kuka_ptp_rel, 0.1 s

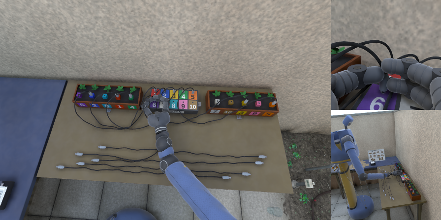R joints 17 36 -58 87 34 -7 129, 870 -200 85, 97 22 -7, 22 -97 3, 0, tips 0 -14 159, 15 3 158, -15 12 159. Torso joints 925. Base. Camera 423 -278 927, 40 2 -91, 2 -100 -1

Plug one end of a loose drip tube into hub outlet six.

; hold
